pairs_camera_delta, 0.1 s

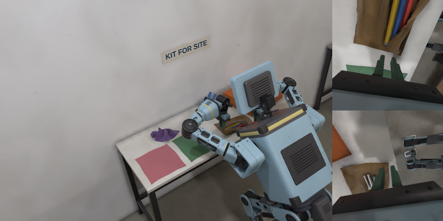R 633 72 1812, 14 82 56, 46 45 -77, 18. L 388 109 1792, 11 82 56, 44 47 -77, 18. Base. Camera 1213, -13 -82 -56

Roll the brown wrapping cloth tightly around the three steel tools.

R: position x=-2 y=-4 z=-2 | L: position x=+0 y=+0 z=+0
